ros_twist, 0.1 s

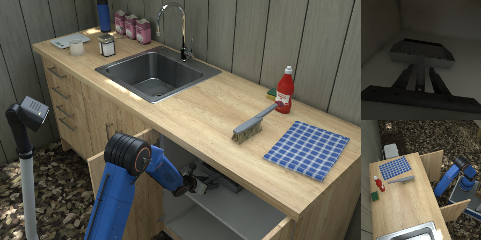R 725 653 547, 60 61 -52, 71 -70 0, 58. Camera 633 -709 1824, -4 83 -55, 100 4 -1

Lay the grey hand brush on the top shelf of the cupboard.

twist: {linear: {x: -0.030, y: -0.034, z: 0.019}, angular: {x: 0.00, y: 0.00, z: 0.00}}
gripper: {position: 0.058}
